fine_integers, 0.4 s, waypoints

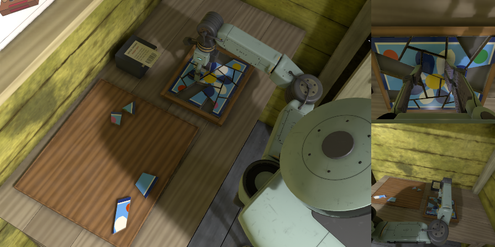R 694 -275 45, 0 0 -100, 28 -96 0, 51. Base. Camera 172 477 1267, 29 -39 -87, -70 -71 9
69443,-27541,4455,-31089,-4456,32,5105,0,0,0

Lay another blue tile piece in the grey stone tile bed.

69399,-27490,4380,-31094,-4452,23,6122,-4,-11,0
